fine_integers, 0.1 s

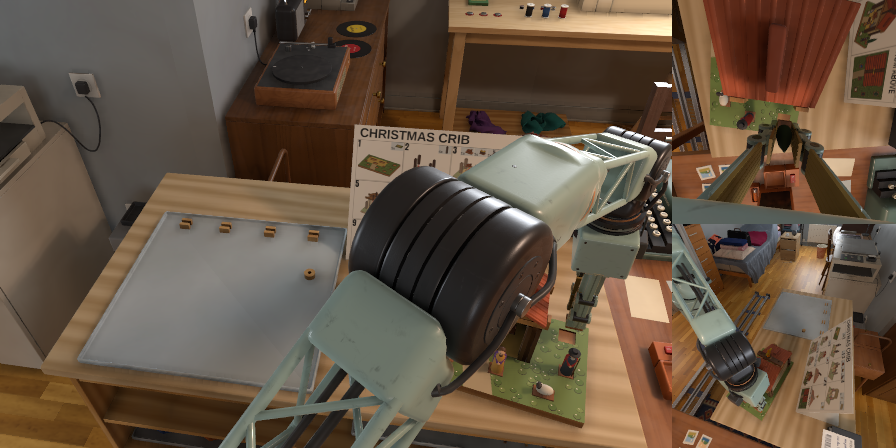R 874 -603 102, 5 -8 -100, 98 -17 7, 25. Base. Camera 185 -286 888, 73 13 -67, 16 -99 -2
87398,-60315,10158,23355,19545,-188,2501,0,0,0

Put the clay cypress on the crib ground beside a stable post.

87600,-60243,7329,23366,19384,-82,0,1,-10,2
